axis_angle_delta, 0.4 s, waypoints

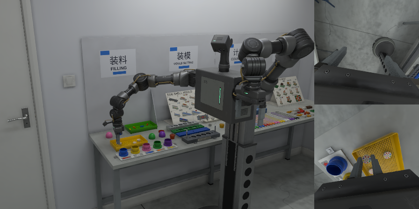R 584 -437 861, 0 0 -100, -20 -98 0, 25. L 357 522 1287, 0 0 -100, 0 -100 0, 110. Base. Camera 1178 1307 1660, -44 -85 -28, -89 46 0

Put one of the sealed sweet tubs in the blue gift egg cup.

right position: 0.4 7.8 1.9; rotation: 0.00 -0.01 -1.00 12.2; gripper: 2.3
left position: 0.0 0.1 0.0
base: 0.0 0.0 0.0
